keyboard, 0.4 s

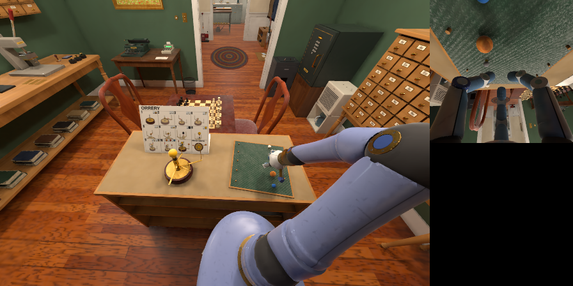R 298 639 447, -3 87 49, -84 -29 47, 27, tips 0 -21 147, 18 10 146, -18 11 146. Base. Camera 741, 0 74 68, 100 0 0

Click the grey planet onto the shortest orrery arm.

> d30 f28 w6 i2 q3 l2
